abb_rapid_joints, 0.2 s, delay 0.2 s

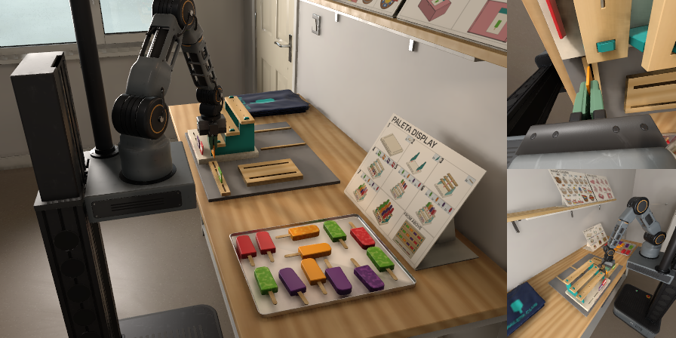R joints -52 34 120 0 25 142, 294 305 104, 1 1 -100, 100 1 1, 3. Torso joints 579. Base. Camera 67 -1210 775, 21 87 -45, 97 -25 -1
MoveAbsJ [-52.5,34.4,120.4,-0.2,24.7,142.1], vmax, fine, tool0;
g_MoveTo 3.1;
Set_torso [579.1];
Set_base [0.0,0.0,0.0];

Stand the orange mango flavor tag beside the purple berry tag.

MoveAbsJ [-57.3,28.5,113.6,-0.9,38.8,147.4], vmax, fine, tool0;
g_MoveTo 0.1;
